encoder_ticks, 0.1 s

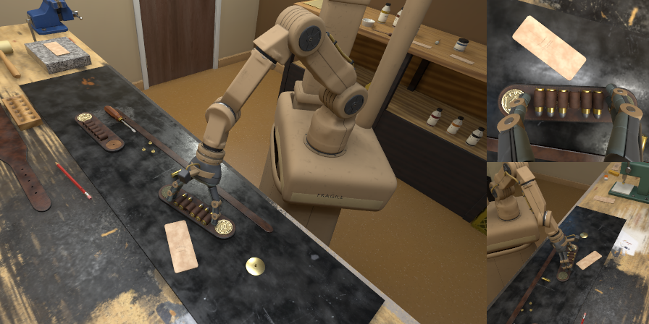R joints 64 39 107 42 20 5, 278 -328 34, 36 -22 -91, -46 -89 3, 106, tips 0 -60 122, 10 60 123, -10 60 123. Torso joints 520. Camera 714 -256 583, -74 5 -67, -3 99 11
2774,2495,3266,2531,2280,2100,106,0,-60,122,10,60,123,-10,60,123,520

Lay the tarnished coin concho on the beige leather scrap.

2779,2474,3258,2464,2307,2152,106,0,-61,122,10,59,123,-10,61,122,520
